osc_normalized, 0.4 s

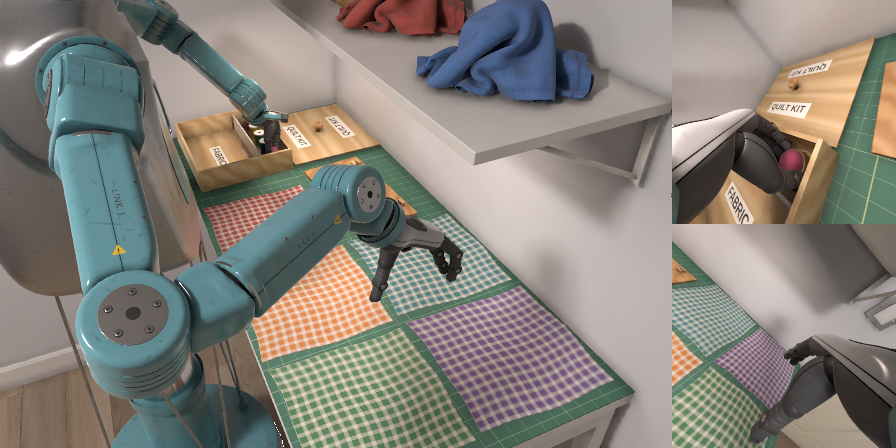R 383 -403 1030, 0 0 -100, 100 0 0, 96, tips 15 -12 123, 21 106 124, 4 106 125. L 424 393 849, 0 0 -100, -52 -85 0, 32, tips 16 -21 124, 21 -69 125, 4 -69 126. Base. Camera 53 -920 1587, 31 74 -59, 91 -41 -4

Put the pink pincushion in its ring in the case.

[0.000, 0.000, 0.000, 0.000, 0.000, 0.000, -1.00, 0.000, 0.000, 0.000, 0.000, 0.000, 0.000, 0.000, 0.000, 0.000, 0.000, 0.000, 0.000, 0.000, 0.000, 0.000, 0.33, -0.001, 0.076, 0.013, 0.006, -0.041, 0.011, -0.002, -0.042, 0.011, 0.000, 0.000, 0.000]
